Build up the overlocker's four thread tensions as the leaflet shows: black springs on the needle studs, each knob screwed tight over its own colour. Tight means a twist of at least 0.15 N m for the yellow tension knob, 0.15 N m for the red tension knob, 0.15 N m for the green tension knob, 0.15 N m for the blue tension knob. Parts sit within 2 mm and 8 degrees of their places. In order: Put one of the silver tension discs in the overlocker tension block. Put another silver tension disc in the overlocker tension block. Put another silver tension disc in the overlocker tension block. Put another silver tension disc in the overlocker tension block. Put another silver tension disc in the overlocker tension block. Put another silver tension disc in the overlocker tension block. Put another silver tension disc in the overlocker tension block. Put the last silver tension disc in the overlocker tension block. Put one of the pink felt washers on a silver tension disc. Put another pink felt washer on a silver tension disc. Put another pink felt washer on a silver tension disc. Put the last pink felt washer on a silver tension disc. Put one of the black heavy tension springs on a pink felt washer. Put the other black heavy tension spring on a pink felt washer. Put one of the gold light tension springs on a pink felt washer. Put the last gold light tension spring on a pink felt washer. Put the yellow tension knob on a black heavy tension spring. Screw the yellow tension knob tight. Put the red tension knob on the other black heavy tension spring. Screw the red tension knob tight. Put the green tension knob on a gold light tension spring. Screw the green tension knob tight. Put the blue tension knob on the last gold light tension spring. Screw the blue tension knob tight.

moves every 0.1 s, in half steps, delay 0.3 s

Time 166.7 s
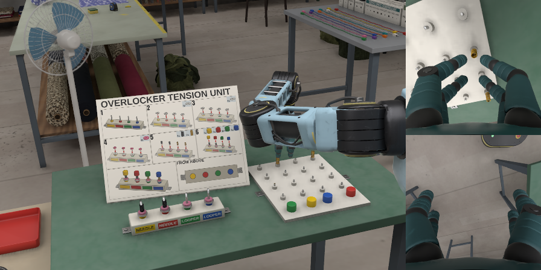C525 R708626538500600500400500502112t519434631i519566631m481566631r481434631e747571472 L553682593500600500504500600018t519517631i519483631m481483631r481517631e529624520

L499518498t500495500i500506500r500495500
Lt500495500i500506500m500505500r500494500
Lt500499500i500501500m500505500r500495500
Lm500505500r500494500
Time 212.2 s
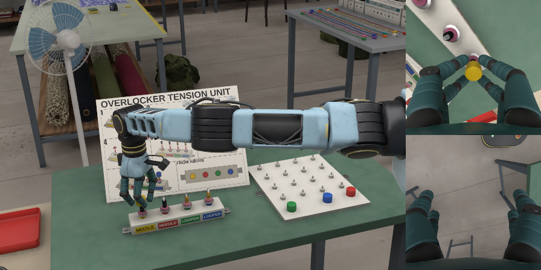C525 R708626538500600500400500502112t519434631i519566631m481566631r481434631e747571472 L451673522500600500483500401012t519514631i519486631m481485631r481515631e502601468

L503498498500454500500t500496500i500505500m500504500r500494500e499508496
Lt500496500i500505500m500504500r500494500
Lt500496500i500505500m500504500
Lt500496500m500504500
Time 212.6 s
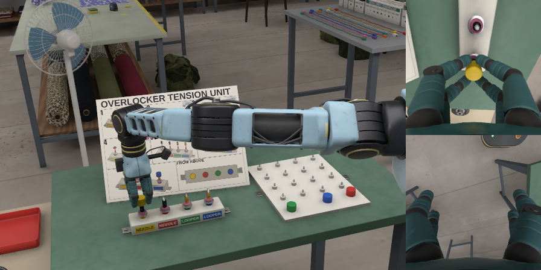C525 R708626538500600500400500502112t519434631i519566631m481566631r481434631e747571472 L451673522500600499539499408003t519510631i519491631m481489631r481509631e502601468

Lt500498500i500501499m500503500r500498499
L502498499502506499500t500497499i500507497m500505498r500493497
L502498499502542499500t500496498m500506498
L502498499500584500500r500493497
L502498499501618502500m500505498
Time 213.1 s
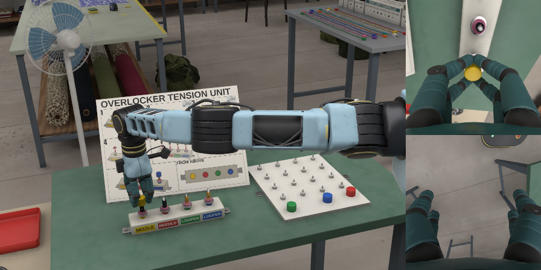C525 R708626538500600500400500502112t519434631i519566631m481566631r481434631e747571472 L451673522500600500540499409000t519507631i519493632m481492631r481506632e502602467

L502498499501634502500
L502498499500642500500t500494497i500511495m500509496r500488495
L502498499500644500500t500492496i500515493m500513494r500484493
L502498499500644500500
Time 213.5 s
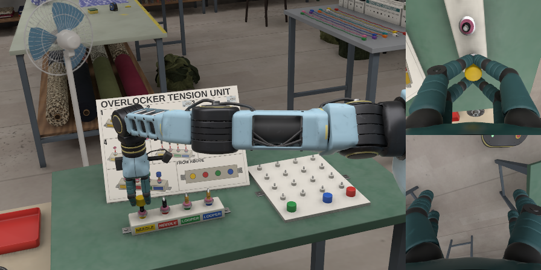C525 R708626537500600500400500502112t519434631i519566631m481566631r481434631e747571472 L451673522500600500490500400000t519506631i519494631m481493631r481506632e502602467

L503498498500642500500
L503498498500642500500
L502498499500644500500
L502498499501644502500
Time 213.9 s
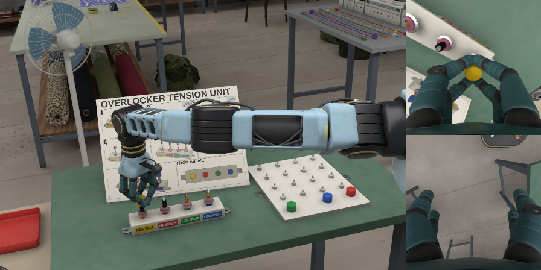C525 R708626538500600500400500502112t519434631i519566631m481566631r481434631e747571472 L451673522500600500417500444000t519506630i519494631m481494631r481505632e502602468

L500498497503644500500
L502498496501642502500r500486493
L502498499500642500500
L502498499500644500500
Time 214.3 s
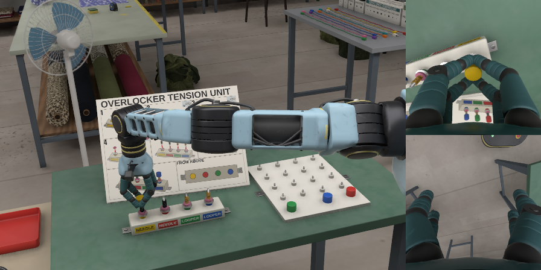C525 R708626537500600500400500502112t519434631i519566631m481566631r481434631e747571472 L451674522500600500407500538000t519505630i519494631m481493631r481505632e502601468

L502498499500644500500e499508498
L502498496501644502500
L502498499501642502500
L500498497500642500500
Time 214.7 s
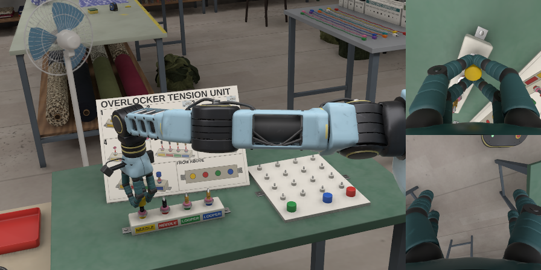C525 R708626538500600500400500502112t519434631i519566631m481566631r481434631e747571472 L451674522501600500470500595000t519505630i519494631m481493631r481505632e502602468

L502498499500644500500
L502498499502644499500
L502498499502644499500
L500498497502642499500
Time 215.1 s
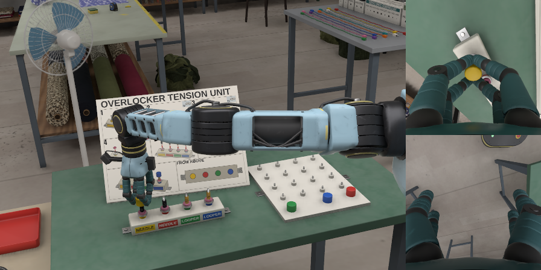C525 R708626537500600500400500502112t519434631i519566631m481566631r481434631e747571472 L451674522500600500545500590000t519505630i519494631m481493631r481505632e502602468

L502498499501642502500
L502498499501642502500
L502498499500638500500
L502498499500614500500
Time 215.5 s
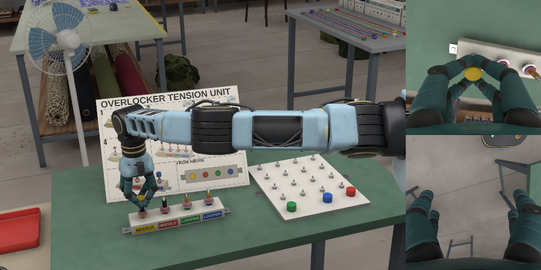C525 R708626537500600500400500502112t519434631i519566631m481566631r481434631e747571472 L451674522501600500597499523000t519505630i519494631m481494631r481505632e502602467

L502498499500584500500
L502498499500548500500
hold
hold
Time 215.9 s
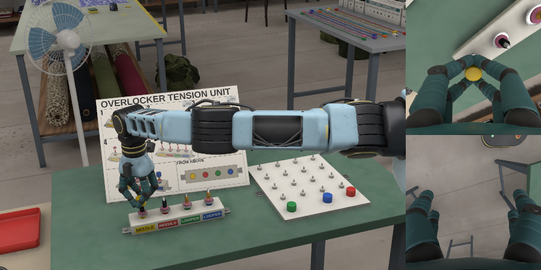C525 R708626538500600500400500502112t519434631i519566631m481566631r481434631e747571472 L451674522500600500582500443000t519506630i519494631m481494631r481505632e502602467

hold
Lt499495498i500511495m500509496r500490495
L502498499502492499500t499496499i500508497m500506497r500492496
L502498499500458500500t500499499i500504497m500503498r500496497
